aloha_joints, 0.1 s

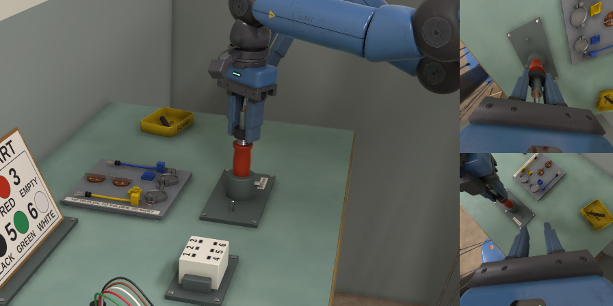R joints 49 2 125 37 -112 123, 411 -402 211, 52 26 -82, 46 -89 0, 32. L joints -48 47 47 0 -93 -101, 491 -236 132, 0 -1 -100, 51 -86 0, 31. Torso joints 728. Base. Camera 816 876 593, -24 -88 -40, -97 24 5
[-0.830, 0.822, 0.813, 0.006, -1.631, -1.771, 0.33, 0.848, 0.038, 2.183, 0.650, -1.959, 2.155, 0.35, 0.728, 0.000, 0.000, 0.000]

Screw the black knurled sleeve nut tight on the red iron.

[-0.831, 0.826, 0.804, 0.000, -1.635, -2.211, 0.00, 0.847, 0.038, 2.184, 0.650, -1.959, 2.156, 0.35, 0.728, 0.000, 0.000, 0.000]
